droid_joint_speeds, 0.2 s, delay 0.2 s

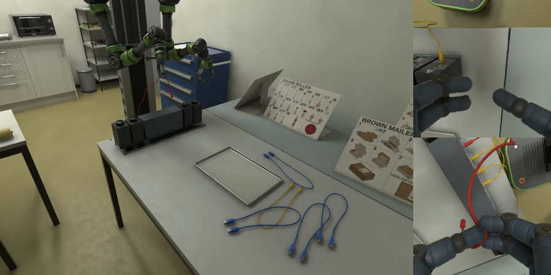R joints -37 9 118 -30 -97 -142, 467 1 1058, 0 0 -100, -98 22 0, 0, tips 0 -6 129, 12 5 131, -12 4 131. L joints 17 -13 126 -31 -100 -110, 367 343 961, 8 -14 -99, -6 99 -14, 22, tips 0 20 130, 12 -19 131, -12 -19 130. Torso joints 727. Base. Camera 1759 -466 1479, -74 44 -51, 50 87 3

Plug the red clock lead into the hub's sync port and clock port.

[0.00, 0.00, 0.00, 0.00, 0.00, 0.00, 1.00, 0.000, 0.000, 0.000, 0.000, 0.000, 0.000, 0.000, 0.000, 0.000, 0.00, 0.00, 0.00, 0.00, 0.00, 0.00, 0.83, 0.000, 0.000, 0.000, 0.000, 0.000, 0.000, 0.000, 0.000, 0.000, 0.000, 0.000, 0.000, 0.00]
